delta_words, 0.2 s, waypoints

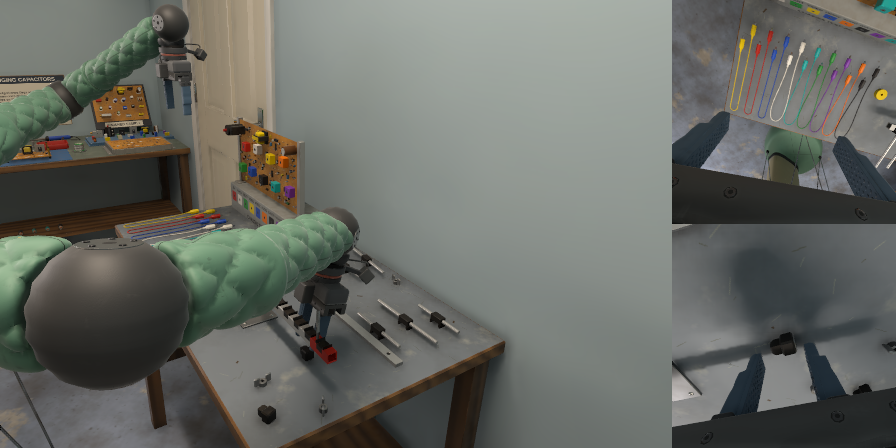R -35 533 753, -20 97 -13, 54 0 -84, 43. L -416 209 1316, 0 100 0, 61 0 -79, 110. Camera 577, 1 38 93, 100 -3 0

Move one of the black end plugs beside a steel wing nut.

R up 1 away 1 tipaway 0 L right 0
